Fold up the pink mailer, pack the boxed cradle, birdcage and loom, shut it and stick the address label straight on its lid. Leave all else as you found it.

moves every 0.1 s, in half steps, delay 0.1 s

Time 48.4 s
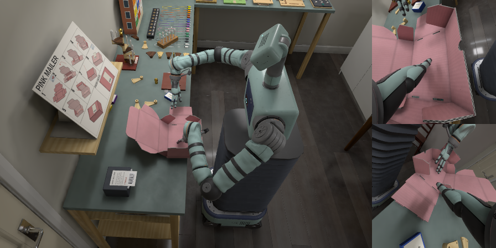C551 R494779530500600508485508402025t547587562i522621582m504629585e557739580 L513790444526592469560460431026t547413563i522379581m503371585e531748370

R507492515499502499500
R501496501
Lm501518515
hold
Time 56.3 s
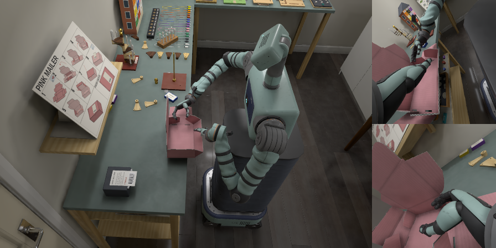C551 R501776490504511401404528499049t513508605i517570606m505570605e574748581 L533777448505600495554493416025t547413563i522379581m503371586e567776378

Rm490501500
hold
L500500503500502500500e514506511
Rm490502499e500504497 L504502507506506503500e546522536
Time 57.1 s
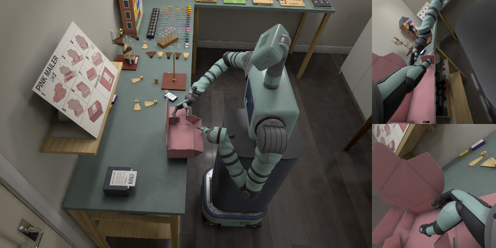C551 R501776490504511401404527500049t513508605i517570606m504570605e574748581 L536780453498600506541506409025t547413563i522379581m503371586e584781386

Rm490502500 L529536536520522511500e572500491
L538556536517512508500e586496497
L533566535511502505500e581492503
Rm490502499 L506560531506498503500e541496512
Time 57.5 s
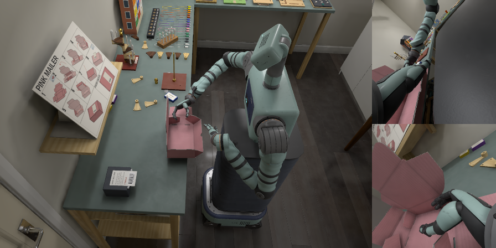C551 R501776490504511401404527500049t513508605i517570606m504570605e574748582 L543790460494598518532520407025t547413563i522379581m503371586e597780385

L478542526504498501500
L457512519503498500500
L449490510
L452482504
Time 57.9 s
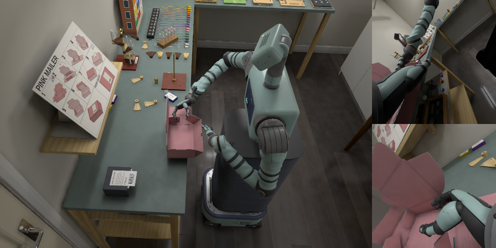C551 R501776490504511401404527500049t513508605i517570606m503571605e574748581 L536796465493598521533522408025t547413563i522379581m504371586e596781388

L459480499500498500500e448502494
L470486499e456498485
R503516500497500494500 L480490500e470498488
R503520500497500503500
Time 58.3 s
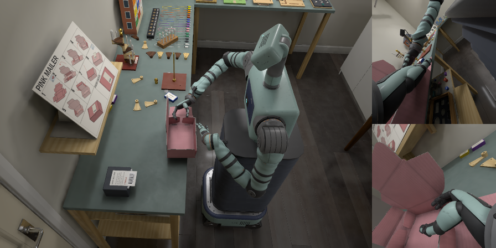C551 R501776490504511401404526499049t513508605i517570606m503570605e574748581 L530793465492598520533522408025t547413563i522379581m505373587e587781387

R506522500496500513500 Lm497499499
R506526500496498521500e561576445
R506528500498500526500e561576431 Lm497498498
R503528500496500527500m491502500e558570422 Lm497498498
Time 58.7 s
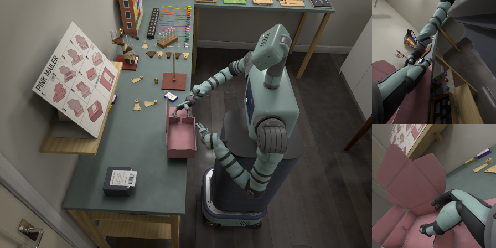C551 R502778490502512401400508498050t513508605i517570606m502571605e583760574 L530793466492598520533522408025t547413563i522379581m505373587e586781386

R501526501496500527500m492502500
R501524501496502521500 Lm497498497
R501522501497502514500m493500500
R500518503499500504500t495498500 Lm498498498
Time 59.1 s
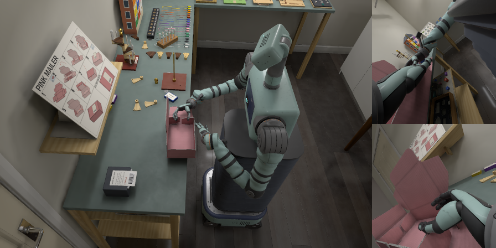C551 R503780489499511401401483499047t519512605i517570606m500573606e594774556 L530793465492598520533522408026t547413563i522379581m503371585e586781386

Rt491496500 Lm498499499
Rt490494499m495499499 Lm498499499
Rt489493499m495498499 Lm499499499
Rt487492498m496498499 Lm499500500
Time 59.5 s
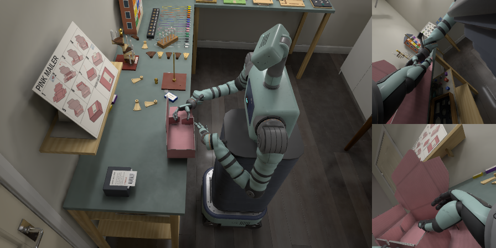C551 R503780490499511401402482499046t519513605i517570606m500572605e594774556 L530793466492598521533522408026t547413563i522379581m503370585e586781386

Rt486491499 Lm499500500
Rt485490498m497499500 L496500499m500499499
Rt484489498 Lm500500499
Rt483489497m497500500 Lm500499499
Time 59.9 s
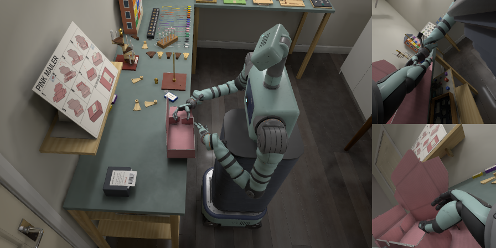C551 R502780490499511401401483499045t518512604i517570606m501570605e593774557 L529793465492598521533522408026t547413563i522379581m503370584e586781386

Rt482489497m498500500
Rt481488497 Lm499501501
Rt481487497m498501500 Li500501500m500501501
Rt480487497m498501500 Lt506504502i500503504m500502502
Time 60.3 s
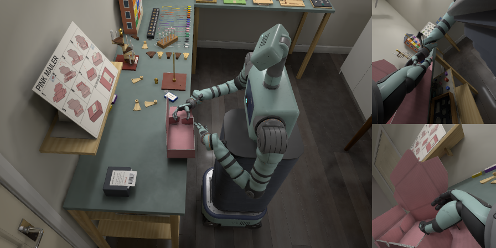C551 R502780490499511401401485499046t517511605i517570606m502570605e593773557 L529793465492598521533522408026t547413563i522379581m503370585e586781386

Rt479487496m499501500 Lt518523514i498511511m500509509
Rt478487495 Lt515548530i497517515m500523517
Rt477487495m499501500 Lt491570538i496523516m500527516
Rt478486495m499502500 Lt453579529m500527511
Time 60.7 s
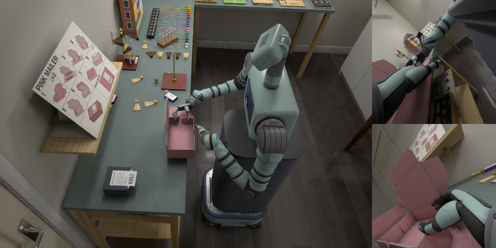C551 R502780490499511401401485499047t517510605i517570606m502570605e593773557 L529793465492598521533522408040t564441581i520392594m504385597e586781386

Rt479486495m499502500 Lt455553516i498515508m500518506
Rt480487494 Lt466528503m500512503
Rt483488494m499501500 Lt485513497i500503501
Rt485488495 Lt492507498
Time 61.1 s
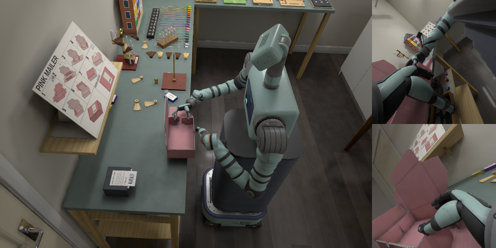C551 R502780490499511401401486499051t516507605i517570606m503571605e593773558 L529793465492598521534522408081t518504605i518411604m504408605e586781386

Rt486490495
Rt488490497m499500500
Rt493498500
Rt494499501m499499500 Lt500501500
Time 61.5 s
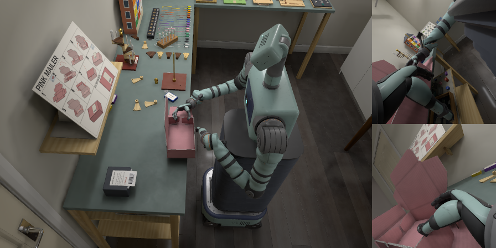C551 R502781490500511401401486499052t519506604i517570606m505572605e593773558 L529793465492598521534522408081t513510603i518411604m504410606e586781386

hold
Rt492500500
Rt492507499i500493499m498495499
Rt492518497i500486498m498492499
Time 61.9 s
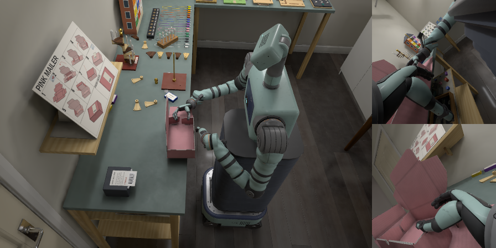C551 R502781490500511401401485499048t522510605i517570606m505571605e593773557 L529793465492598520534522408081t513510603i518411604m504410606e586781386

Rt492517497i500488498
Rt492508499i500497500m498496500
Rt492497501i500505501m498499500
Rt492492501i500507501m498501500
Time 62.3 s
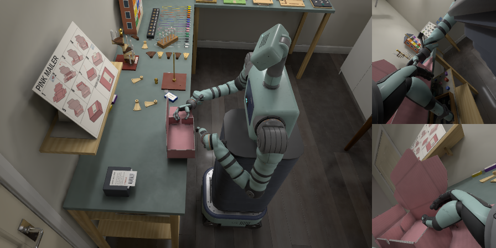C551 R503781490499511401401484499026t521524603i517559604m505567605e594774556 L529793465492598521534522408081t513510603i518411604m504410606e586781386

Rt492491501i500506500
Rt492491501i500505501m498501501
Rt492491501m498501501
Rt492490501i500503501
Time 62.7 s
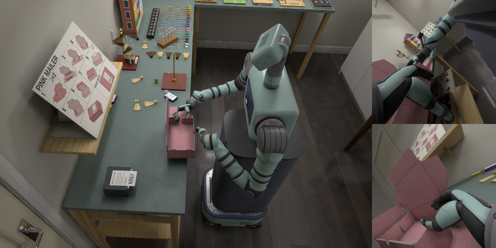C551 R502781490499511401401484499035t521520604i517567605m505569605e593774556 L529793465492598521534522408081t513510603i518411604m504410606e586781386

Ri500502500m498501500
hold
hold
Rt492491500m498501500
hold
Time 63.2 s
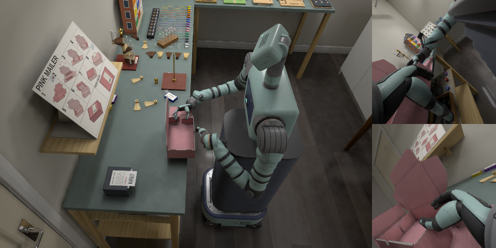C551 R502781490499511401401484499039t521517604i517569606m505569605e593774557 L529793465492598521534522408081t513510603i518411604m504410606e586781386

hold
hold
hold
hold
hold
hold
Ri500501500
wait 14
L501496496t500497501i500501501m500501500
L510484481507504501500t500490501i500510501m500507500
L519470466514506503500t500485501i500515501m500512500
